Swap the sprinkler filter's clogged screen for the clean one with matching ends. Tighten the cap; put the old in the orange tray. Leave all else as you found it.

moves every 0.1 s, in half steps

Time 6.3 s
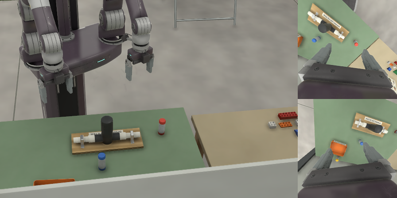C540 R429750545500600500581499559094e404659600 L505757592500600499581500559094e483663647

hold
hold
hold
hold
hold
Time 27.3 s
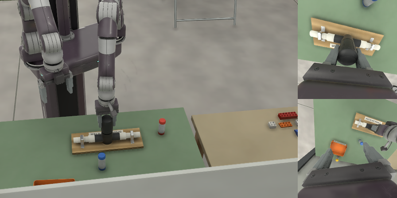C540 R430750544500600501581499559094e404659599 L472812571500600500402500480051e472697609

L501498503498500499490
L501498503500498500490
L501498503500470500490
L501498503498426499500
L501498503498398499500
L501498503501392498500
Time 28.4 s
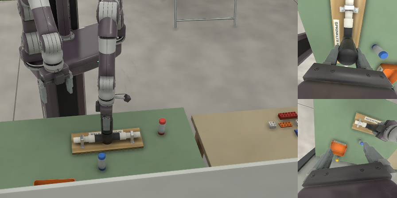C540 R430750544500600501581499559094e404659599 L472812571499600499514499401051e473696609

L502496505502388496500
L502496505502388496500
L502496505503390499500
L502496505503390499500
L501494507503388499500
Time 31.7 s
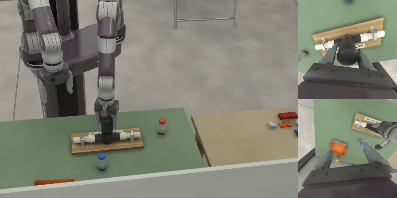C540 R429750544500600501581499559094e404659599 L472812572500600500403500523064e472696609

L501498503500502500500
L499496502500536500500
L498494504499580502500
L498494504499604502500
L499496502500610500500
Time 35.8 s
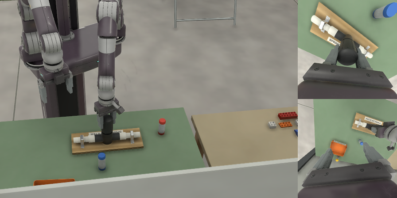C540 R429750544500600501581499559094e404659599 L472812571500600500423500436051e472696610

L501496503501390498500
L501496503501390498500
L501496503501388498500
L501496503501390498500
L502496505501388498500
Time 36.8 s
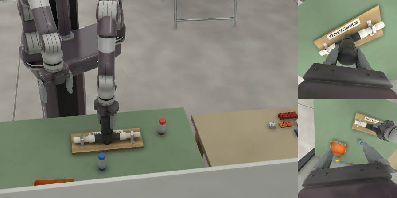C540 R429750544500600501581499559094e404659599 L472811571500600500593500464051e472696610

L500498504500390500500
L499498506500388500500
L500498504500390500500
L501498507503390499500
L500496504502390501500
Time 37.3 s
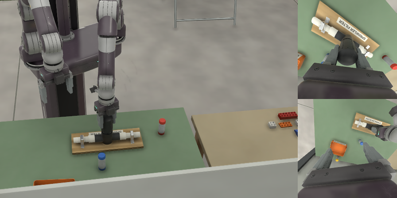C540 R430750544500600501581499559094e404659599 L472811571500600499584500554051e472696610

L499498506500388500500
L499498506500388500500
L499498506501390498500
L498496504502390501500
L500498504502390501500
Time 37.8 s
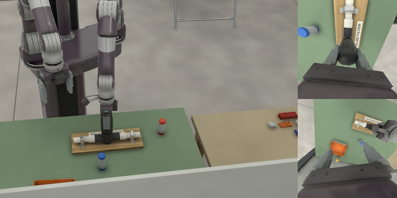C540 R430750544500600501581499559094e404659599 L472811571501600500496500600051e472695610

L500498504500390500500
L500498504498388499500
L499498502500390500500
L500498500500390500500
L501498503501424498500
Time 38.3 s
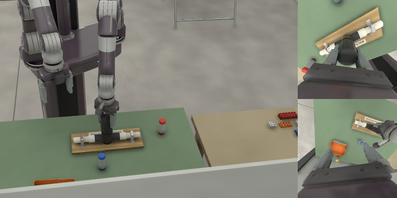C540 R430750544500600501581499559094e404659599 L472810572499600500412499547051e473695610

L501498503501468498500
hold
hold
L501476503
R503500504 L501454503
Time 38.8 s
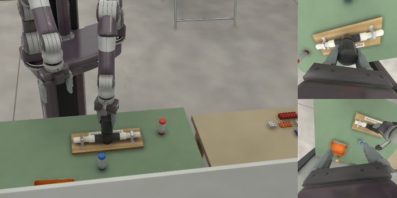C540 R430750544500600501581499559094e404659599 L472810572500600501403500524051e472694611

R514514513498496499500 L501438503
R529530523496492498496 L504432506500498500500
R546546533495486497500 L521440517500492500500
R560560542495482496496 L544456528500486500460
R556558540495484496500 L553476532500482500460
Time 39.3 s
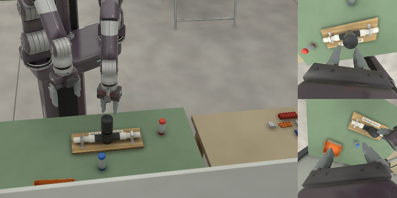C540 R437758549501600498576500565088e408661598 L475794574500600500402500520041e475683619

R531530524 L534492521
hold
hold
R496498500500502500492 L497498501500502500540
R492498489500508500500 L496498500500516500540
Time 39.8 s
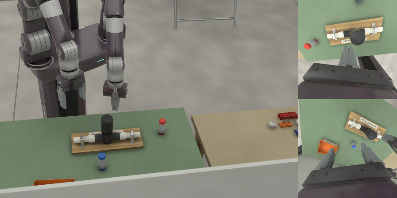C540 R442764553503600497573500568080e410662598 L481793577500600500401500515019e477682621

R485498475500514500500 L491500496500536500540
R475500459498522499500 L486500493500558500540
R468500447498530499500 L480500491500572500526
R463498443498532499500 L477500489500580500500
R464498445500530500500 L478500490499584502500
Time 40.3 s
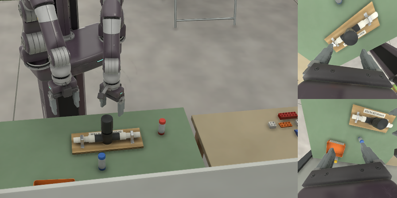C540 R437764542503600496585500553080e409663591 L478793575500600500419500558085e475683619

R472498456500524500500 L479502492499584502500
R482498472497516501500 L481506493500580500500
R491496487497508501500 L486520493500562500500
L488536497500540500497
L493554501500520500500
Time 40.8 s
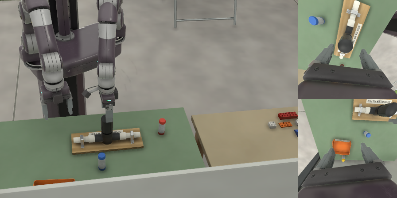C540 R431764533502600496592500539080e408665587 L472798572500600500477500597082e472687616

L497564501
L501556503
L501540503497498501460
L500520504497500501460
R500498504 L501504503500500500460
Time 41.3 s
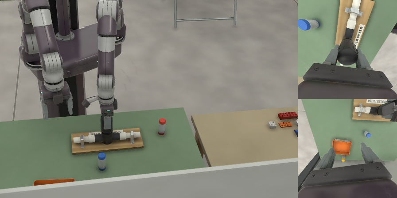C540 R431764533502600495592500539080e408665587 L472810571500600500479500598051e472695610

L500502504500500500490
L500502504500500500490
L500502504499500502490
L500502504499492502500
L500502504500458500500
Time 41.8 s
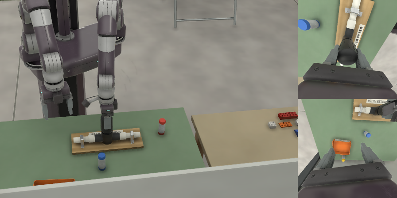C540 R431764533502600495592500539080e408665587 L472810571500600500479500598051e472695610

L500500504500420500500
L500498504500402500500
L501494503500402500500
L501494503500400500500
L499494502499408497500
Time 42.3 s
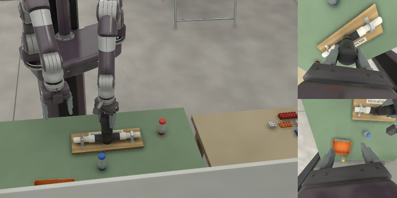C540 R431764533502600496592500539080e408665587 L472810571500600500412500548051e472695610

L499496502499442497500
hold
hold
hold
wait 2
R502496505
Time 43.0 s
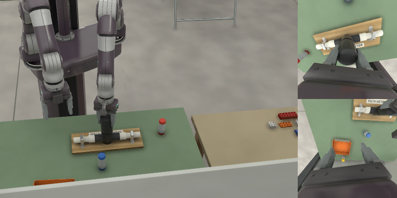C540 R431764533502600496592500539080e408665587 L472810571501600500403501524051e472695611

L501498503
hold
R500498504
hold
L501494503
L501478503
R502500505 L501458503
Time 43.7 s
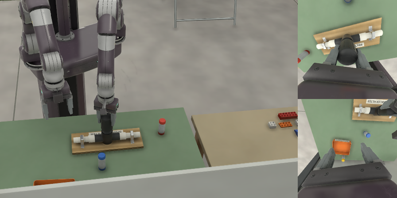C540 R431764534502600496592500539080e408665587 L472808571501600500403501524051e472693611

R513508515498494499500 L500442504
R528518529498488499500 L504434506502498501500
R545532546496482498500 L524440516502492501500
R557542556496476498500 L548456530500484500500
R564546561495472497500 L571478543500476500500
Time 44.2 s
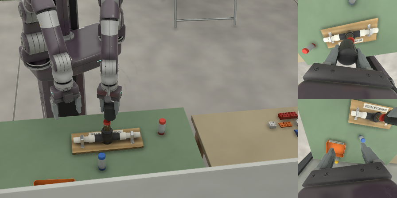C540 R440771542503600494586500550080e412666589 L477793574500600500402500518051e475683620

R565548564495470496500 L582494550500472500500
R566550567497468496500 L587498555500470500500
R566550567497468496500 L587498555501470498500
R566550567498470495500 L582500550501472498500
R564550566498470495500 L575500547501474498500
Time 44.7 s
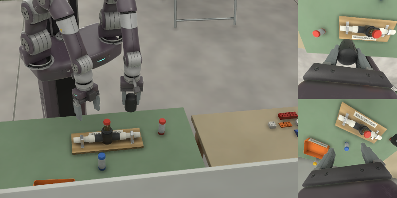C540 R457785559508599492569501572080e424670591 L500792588499600499400499492051e487679627

R561548562498470495500 L558498536501480498500
R557542556498472495500 L537500524503488499500
R543532545498480495500 L518500513501494498500
R527520531500488496500
R512510517
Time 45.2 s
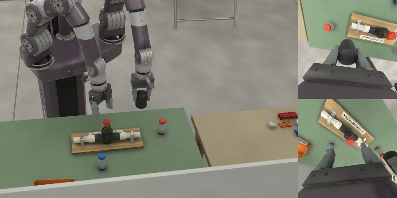C540 R470795572512599492552500585080e435676593 L509793593500600500402500481051e492679630

R502502505501498498500
hold
hold
hold
hold
